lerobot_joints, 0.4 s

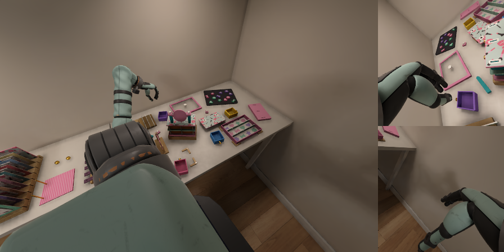R joints 46 65 -40 139 83 -113 109, 398 -199 236, 0 0 -100, 100 0 0, 81, tips 13 -10 103, 18 89 104, 3 90 105. L joints -6 44 68 91 98 -121 5, 226 682 202, 0 0 -100, -99 -15 0, 13, tips 12 -27 104, 18 -52 105, 4 -52 106. Torso joints 309. Base. Head 55 47. Camera 69 66 636, 34 56 -76, 82 -57 -5
{"right_j1.pos": 46.0, "right_j2.pos": 64.8, "right_j3.pos": -39.7, "right_j4.pos": 139.2, "right_j5.pos": 82.9, "right_j6.pos": -113.1, "right_j7.pos": 109.4, "right_grip.pos": 100, "right_thumb_x.pos": 12.7, "right_thumb_y.pos": -10.3, "right_thumb_z.pos": 103.3, "right_index_x.pos": 17.8, "right_index_y.pos": 89.0, "right_index_z.pos": 104.3, "right_middle_x.pos": 3.4, "right_middle_y.pos": 89.6, "right_middle_z.pos": 105.3, "left_j1.pos": -5.9, "left_j2.pos": 44.0, "left_j3.pos": 67.7, "left_j4.pos": 90.9, "left_j5.pos": 98.4, "left_j6.pos": -120.7, "left_j7.pos": 4.8, "left_grip.pos": 16, "left_thumb_x.pos": 12.4, "left_thumb_y.pos": -26.8, "left_thumb_z.pos": 104.4, "left_index_x.pos": 18.0, "left_index_y.pos": -52.4, "left_index_z.pos": 105.4, "left_middle_x.pos": 3.7, "left_middle_y.pos": -52.0, "left_middle_z.pos": 105.6, "t1.pos": 309.2, "forward.pos": 0.0, "left.pos": 0.0, "turn_left.pos": 0.0, "pan.pos": 55.0, "tilt.pos": 47.0}

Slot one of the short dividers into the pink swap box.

{"right_j1.pos": 45.8, "right_j2.pos": 64.6, "right_j3.pos": -39.9, "right_j4.pos": 139.1, "right_j5.pos": 82.5, "right_j6.pos": -113.0, "right_j7.pos": 109.2, "right_grip.pos": 100, "right_thumb_x.pos": 12.6, "right_thumb_y.pos": -10.3, "right_thumb_z.pos": 103.3, "right_index_x.pos": 17.8, "right_index_y.pos": 89.0, "right_index_z.pos": 104.3, "right_middle_x.pos": 3.4, "right_middle_y.pos": 89.6, "right_middle_z.pos": 105.3, "left_j1.pos": -11.2, "left_j2.pos": 49.5, "left_j3.pos": 76.9, "left_j4.pos": 73.3, "left_j5.pos": 109.8, "left_j6.pos": -128.8, "left_j7.pos": -15.0, "left_grip.pos": 16, "left_thumb_x.pos": 12.4, "left_thumb_y.pos": -26.0, "left_thumb_z.pos": 104.4, "left_index_x.pos": 18.0, "left_index_y.pos": -52.5, "left_index_z.pos": 105.4, "left_middle_x.pos": 3.7, "left_middle_y.pos": -51.8, "left_middle_z.pos": 105.5, "t1.pos": 310.4, "forward.pos": -0.2, "left.pos": 0.2, "turn_left.pos": 0.0, "pan.pos": 55.0, "tilt.pos": 47.0}
